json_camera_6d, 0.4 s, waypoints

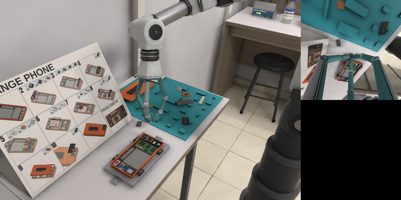R -2 64 912, 0 95 31, 75 20 -63, 4, tips 0 -10 199, 7 7 198, -5 3 197. Base. Camera 626, 3 -83 -56
{"arm": {"position": [-0.002, 0.064, 0.912], "rotation": [0.660, -0.229, 0.715, 0.751, 0.204, -0.628], "gripper": 0.004, "thumb": [0.000, -0.010, 0.199], "index": [0.007, 0.007, 0.198], "middle": [-0.005, 0.003, 0.197]}, "base": [0.000, 0.000, 0.000]}

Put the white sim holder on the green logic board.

{"arm": {"position": [0.005, 0.122, 0.837], "rotation": [0.834, -0.279, 0.476, 0.551, 0.460, -0.696], "gripper": 0.000, "thumb": [0.000, -0.003, 0.197], "index": [0.001, 0.000, 0.196], "middle": [-0.001, 0.001, 0.196]}, "base": [0.000, 0.000, 0.000]}
